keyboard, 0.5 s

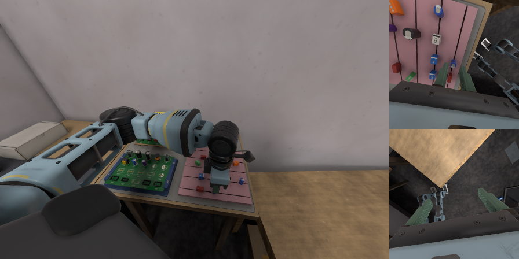R 424 252 -95, 0 100 0, 85 0 -53, 110. L 73 417 248, 0 100 0, -14 0 -99, 27. Base. Head 32 36. Camera 471, 0 59 81, 100 0 0

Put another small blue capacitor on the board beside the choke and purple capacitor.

L> a2 f10 w2
